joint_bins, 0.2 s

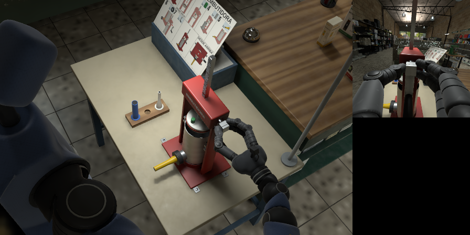R joints 76 83 -96 127 4 36 161, 597 -205 386, 19 98 -2, 98 -18 2, 20, tips 0 -23 176, 15 20 177, -15 20 177. Torso joints 693. Base. Camera -1 -582 1387, 41 41 -81, 76 -64 5

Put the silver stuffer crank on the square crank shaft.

128 128 128 128 128 128 128 40 128 120 131 128 135 130 128 136 129 128 128 128 128
